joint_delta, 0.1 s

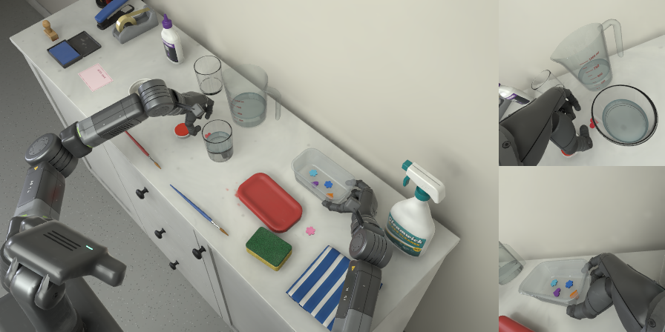R joints 70 21 -50 62 -98 40 -143, 710 -23 882, 0 85 -53, 100 0 0, 49, tips 16 2 124, 16 87 125, 6 45 63, -10 43 56, -22 42 50. L joints 72 58 -47 93 54 -81 48, 598 377 905, 4 -12 -99, -94 -34 1, 18, tips 17 -24 106, 17 -70 107, 6 -44 74, -10 -40 66, -22 -39 59. Torso joints 195. Camera 140 -426 1966, 35 47 -81, 74 -67 -7

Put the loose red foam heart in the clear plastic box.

R499499499498499501501485t500523499i502478498m500499501r500500500l501499501 L500500500500500500500501t500500500i500500500m500501500r500500500l500500500
